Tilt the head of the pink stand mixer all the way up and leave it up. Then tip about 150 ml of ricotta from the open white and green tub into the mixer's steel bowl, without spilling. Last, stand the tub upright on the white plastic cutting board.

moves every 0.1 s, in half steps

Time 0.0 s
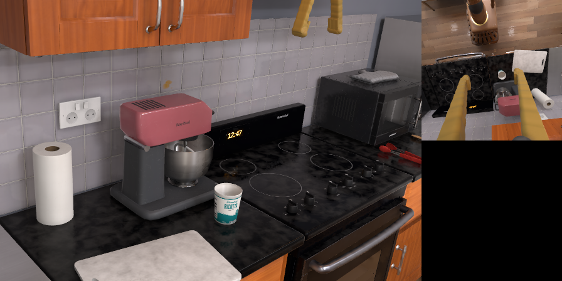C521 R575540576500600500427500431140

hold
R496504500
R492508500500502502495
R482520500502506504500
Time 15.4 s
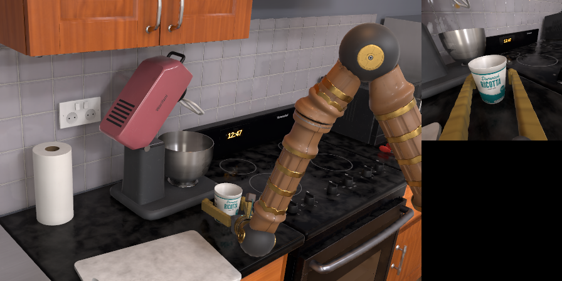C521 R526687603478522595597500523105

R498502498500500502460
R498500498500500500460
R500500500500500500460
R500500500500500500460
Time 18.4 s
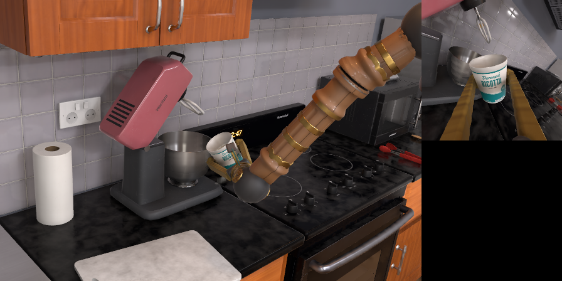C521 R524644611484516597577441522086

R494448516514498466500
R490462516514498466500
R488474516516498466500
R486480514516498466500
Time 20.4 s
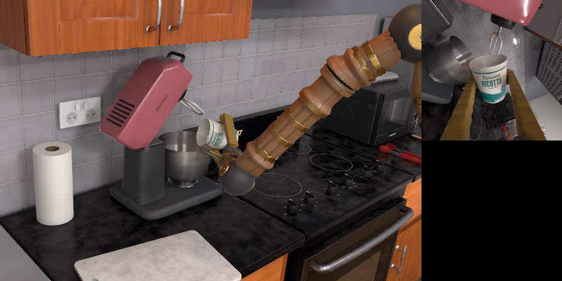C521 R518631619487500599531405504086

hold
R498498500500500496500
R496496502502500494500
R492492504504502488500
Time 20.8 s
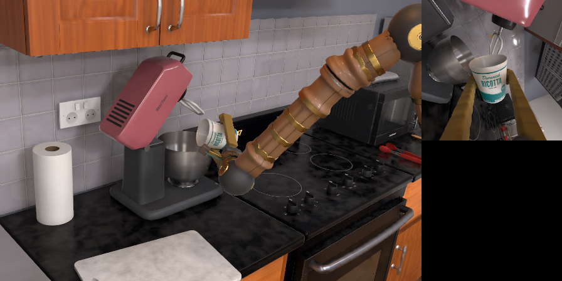C521 R517631619487500599529404503086

R488488508508502482500
R484486508512504478500
R478486510514504474500
R474488508514504470500
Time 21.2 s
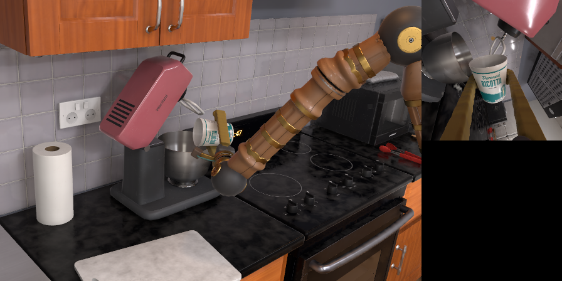C521 R514628621489494599513401495086

R474488506514504470500
R470490502514502470500
R468494500512502470500
R464496500508500468500
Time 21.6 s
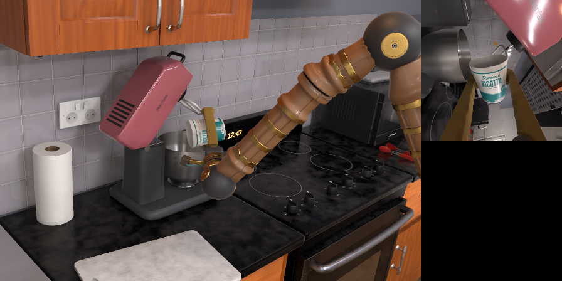C521 R507626621490487599489402486086

R460498498504498468500
R460500498500496468500
R460502502494494468500
R458504510488492470500
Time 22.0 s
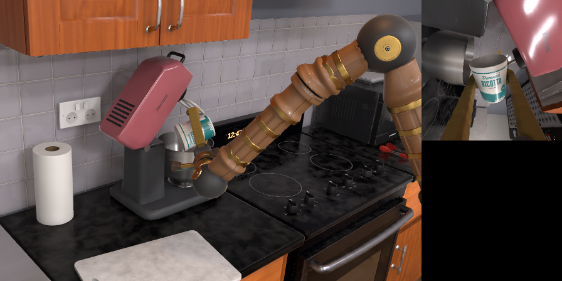C521 R498627621485489598466407485086

R458504518484490472500
R460502528482488478500
R462500536480486484500
R464500542484486488500
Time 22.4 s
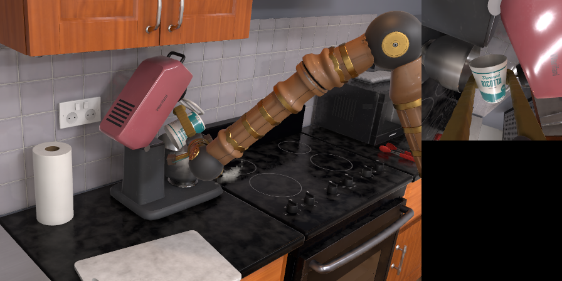C521 R489628627478504597451413492086

R466502544490488488500
R468502544498486486500
R472504544504484484500
R480508534508480482500
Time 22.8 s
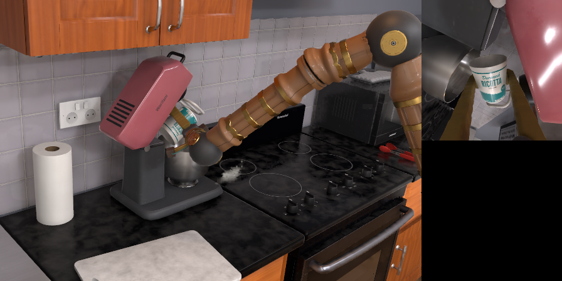C521 R482629637469509595443419489086

R490510524508476480500
R500512512506474480500
R510512506504474478500
R514514502502474478500
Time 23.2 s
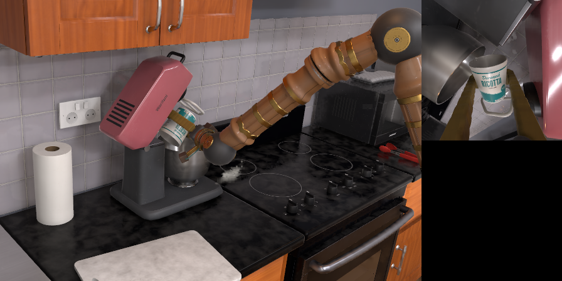C521 R481631640454510588434430473086

R512516502498476476500
R500520510494476476500
R488518522490478478500
R478514528488482482500
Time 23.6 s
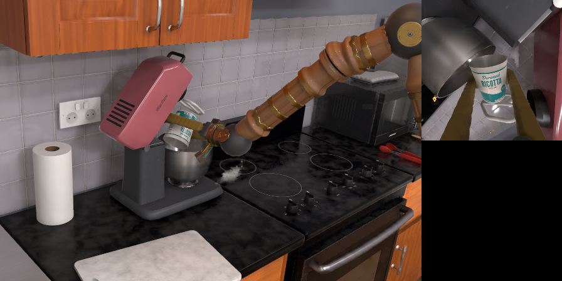C521 R481636643442520579428441463086

R474508528488486486500
R480504522490490490500
R488502512494492494500
hold
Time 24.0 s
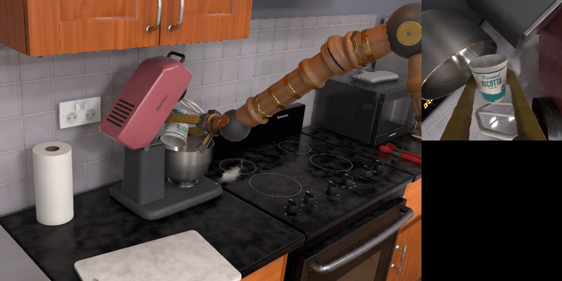C521 R476637648438530572427444461086

R500500502
hold
hold
hold
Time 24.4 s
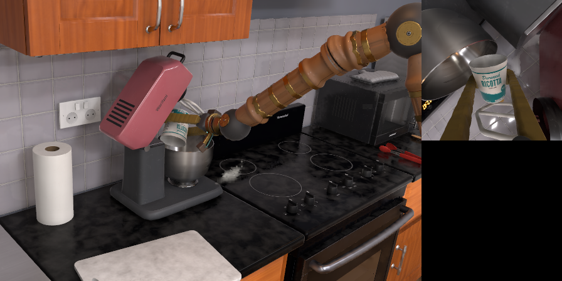C521 R476637648437530572427444460086

hold
hold
hold
hold
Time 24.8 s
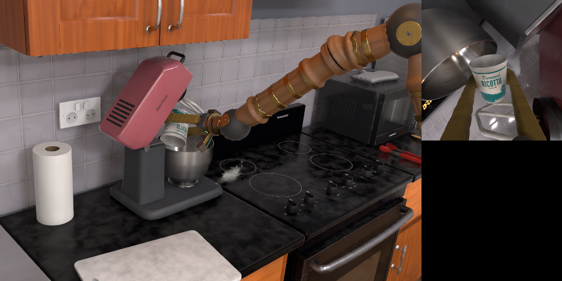C521 R476637648438530572427444460086

hold
hold
hold
R526540506500498502500
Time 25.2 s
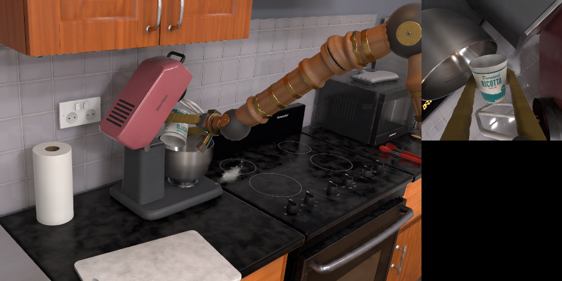C521 R476637648438530572427444460086

R540562510500496504500
R492476494
R446394483
R492478496
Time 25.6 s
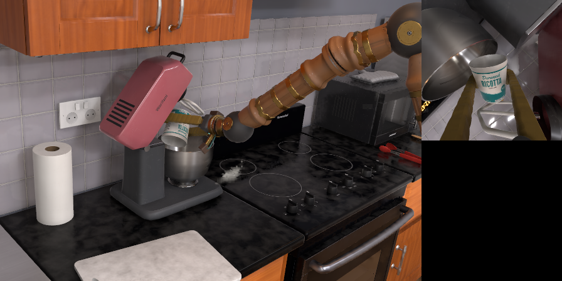C521 R475634647436529571429443459086

R550590515
R512522504
R450410483
R490474496
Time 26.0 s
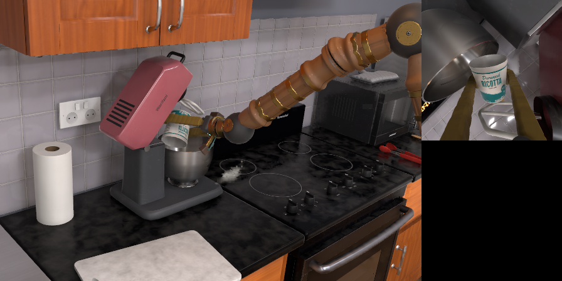C521 R477638648435527571430442458086

R550586515
R512522506
R452410482
R492474496
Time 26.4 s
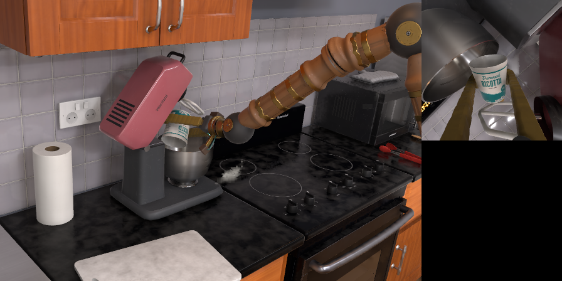C521 R475634647436528571429443459086

R550586513
R512522504
R450412485
R490476498
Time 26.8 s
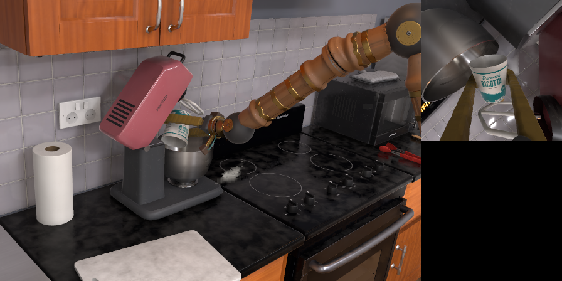C521 R475634647436529571429443459086

R550586513
R512520504
R452412484
R492476496
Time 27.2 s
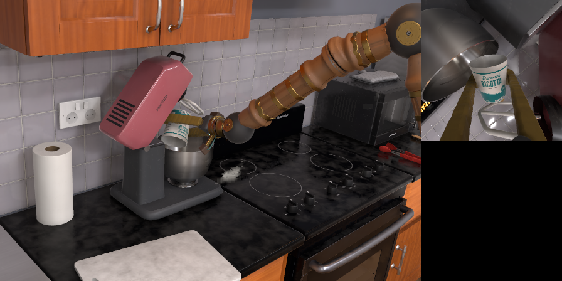C521 R475634647436529571429443459086

R550588513
R512522506
R450410485
R490474496
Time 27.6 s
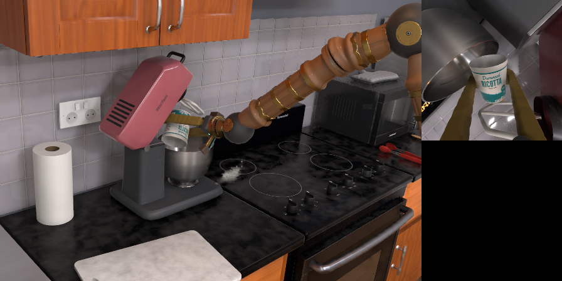C521 R475634647436529571429443459086

R550588513
R514522506
R452410484
R490474496
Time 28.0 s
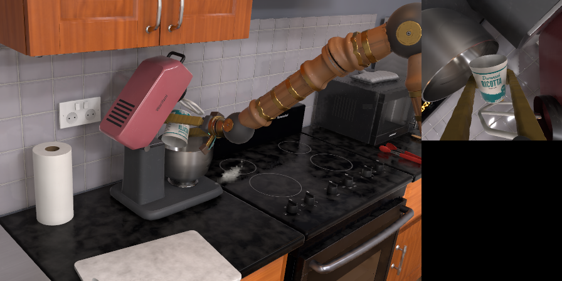C521 R477638648435527571430442458086

R550588513
R512522504
R452412484
R492476496
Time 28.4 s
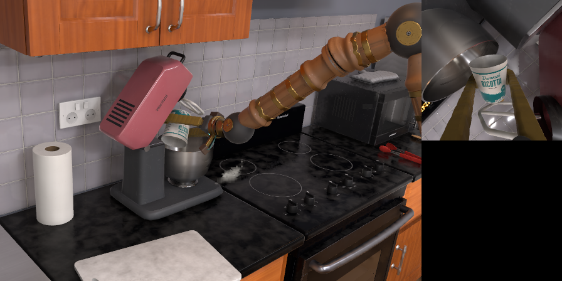C521 R475634647436529571429443459086

R550586513
R512520506
R450412485
R490476496
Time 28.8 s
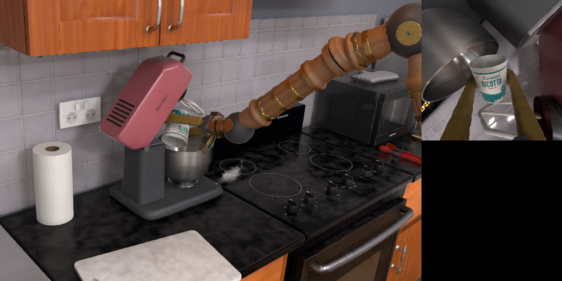C521 R475634647436529571429443459086

R550586513
R512522506
R452412484
R492474496
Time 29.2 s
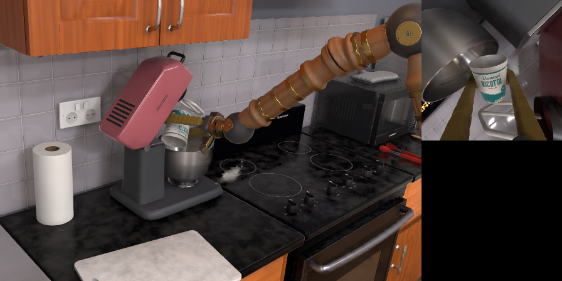C521 R475634647436529571429443459086

R550586513
R512522506
R452412484
R492476496
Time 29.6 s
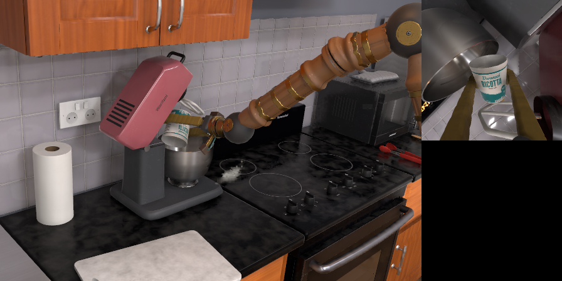C521 R475634647436529571429443459086

R550586513
R512522504
R450412485
R490474496
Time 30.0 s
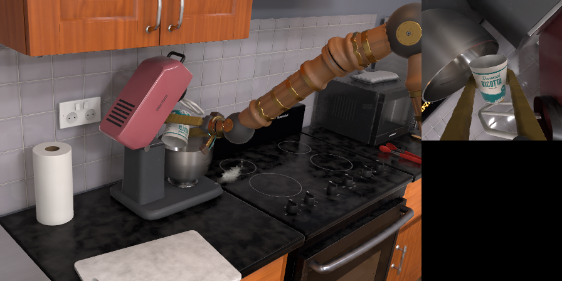C521 R477638648435528571430442458086

R550586513
R512522506
R452412484
R492474496
